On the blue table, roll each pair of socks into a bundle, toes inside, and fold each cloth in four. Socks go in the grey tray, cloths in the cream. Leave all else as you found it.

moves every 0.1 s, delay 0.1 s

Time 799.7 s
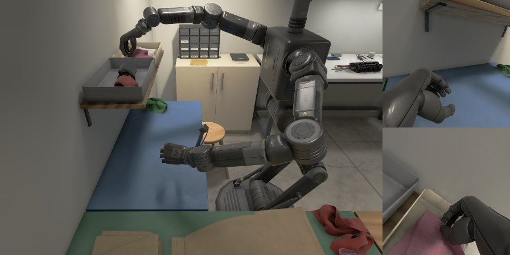C534 R419590551484599500401484502000t516542623i521556625m504555624r488552622l472554610e525549579 L482654437493568573598520491023t515472624i521435625m504434625r487434621l472432609e577597378

R499499501t499491502i500505500m500506501r500507499l500509500
R499499501t499492501i500504500m500504500r500506500l500505500
R499498501t499491501i500507500m500506500r500508500l500506500
R500498501t500495500l500505500
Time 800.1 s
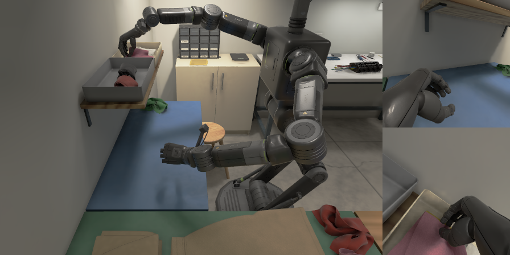C534 R418590551484599501401484502009t515535624i521559625m504560625r488558621l472561610e524550577 L482654437493568573598520491023t515472624i521435625m504434625r487434621l472432609e577597378

Rr500504500
hold
hold
hold
R502495501500500502500t500498500i500501500m500501500r500501500l500501500
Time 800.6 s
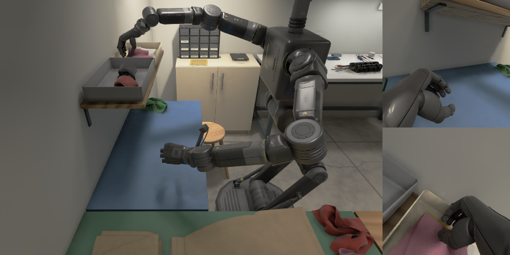C534 R418590551484599500401484502018t515530624i521564625m504564625r488564622l472566610e524550577 L482654437493568573598520491023t515472624i521435625m504434625r487434621l472432609e577597378

R503491501500500503500i500502500m500502500r500502500l500502500
R504489501500500504500t500498500
R505489503500500504500t500498500m500502500r500502500l500502500
R509482508500499503500
